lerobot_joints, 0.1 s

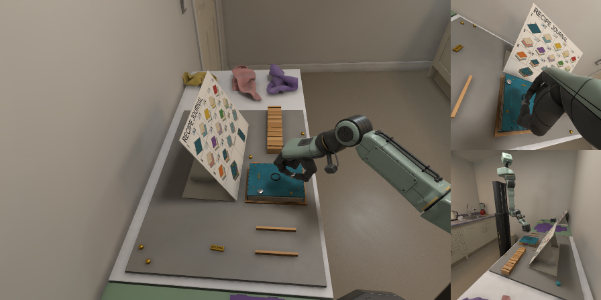R joints 48 -8 111 16 -65 -24, 427 -284 109, 6 -4 -100, 90 -43 7, 5, tips 22 38 128, 24 71 130, 8 52 82, -13 50 74. Torso joints 831. Base. Camera 499 372 817, 15 -73 -67, -99 -12 -8
{"j1.pos": 48.2, "j2.pos": -8.0, "j3.pos": 111.4, "j4.pos": 15.7, "j5.pos": -65.2, "j6.pos": -24.4, "grip.pos": 4, "thumb_x.pos": 22.4, "thumb_y.pos": 37.6, "thumb_z.pos": 128.2, "index_x.pos": 24.1, "index_y.pos": 71.1, "index_z.pos": 130.4, "middle_x.pos": 8.5, "middle_y.pos": 52.2, "middle_z.pos": 82.4, "ring_x.pos": -13.5, "ring_y.pos": 49.5, "ring_z.pos": 73.6, "t1.pos": 831.1, "forward.pos": 0.0, "left.pos": 0.0, "turn_left.pos": 0.0}

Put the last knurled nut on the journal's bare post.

{"j1.pos": 48.2, "j2.pos": -8.6, "j3.pos": 107.2, "j4.pos": 16.4, "j5.pos": -62.3, "j6.pos": -26.7, "grip.pos": 2, "thumb_x.pos": 22.0, "thumb_y.pos": 39.5, "thumb_z.pos": 127.7, "index_x.pos": 24.1, "index_y.pos": 69.2, "index_z.pos": 129.6, "middle_x.pos": 8.4, "middle_y.pos": 52.2, "middle_z.pos": 82.3, "ring_x.pos": -13.4, "ring_y.pos": 49.6, "ring_z.pos": 73.6, "t1.pos": 831.2, "forward.pos": 0.0, "left.pos": 0.0, "turn_left.pos": 0.0}
